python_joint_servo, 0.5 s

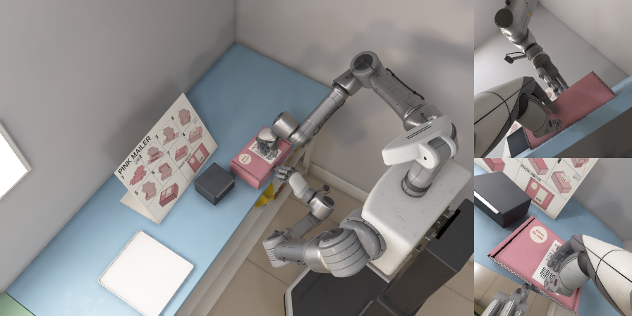R joints 72 40 -98 107 48 -64 89, 590 -80 871, -28 -8 -96, 95 10 -29, 23, tips 15 31 134, 25 72 136, 6 70 135, -11 70 131. L joints 32 5 -98 63 -61 -98 123, 530 -62 816, 88 9 -47, -47 -5 -88, 5, tips 16 -34 134, 17 -64 135, 7 -47 80, -11 -43 71. Torso joints 811. Base. Camera -33 771 2527, 36 -38 -85, -72 -69 1
right.servo_j([1.250, 0.702, -1.713, 1.863, 0.829, -1.119, 1.557])
right.gripper.move(0.023)
right.move_thumb(0.015, 0.031, 0.134)
right.move_index(0.025, 0.072, 0.136)
right.move_middle(0.006, 0.070, 0.135)
right.move_ring(-0.011, 0.070, 0.131)
left.servo_j([0.552, 0.093, -1.704, 1.099, -1.059, -1.707, 2.148])
left.gripper.move(0.005)
left.move_thumb(0.016, -0.034, 0.134)
left.move_index(0.017, -0.064, 0.135)
left.move_middle(0.007, -0.047, 0.080)
left.move_ring(-0.011, -0.043, 0.071)
torso.move(0.811)
base.move(0.000, 0.000, 0.000)

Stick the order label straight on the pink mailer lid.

right.servo_j([1.234, 0.725, -1.738, 1.954, 0.792, -1.155, 1.617])
right.move_thumb(0.016, 0.031, 0.134)
right.move_index(0.025, 0.071, 0.136)
right.move_ring(-0.011, 0.071, 0.132)
left.servo_j([0.554, 0.094, -1.702, 1.099, -1.056, -1.705, 2.147])
left.gripper.move(0.008)
left.move_index(0.016, -0.071, 0.136)
left.move_middle(0.006, -0.047, 0.080)
left.move_ring(-0.011, -0.044, 0.072)
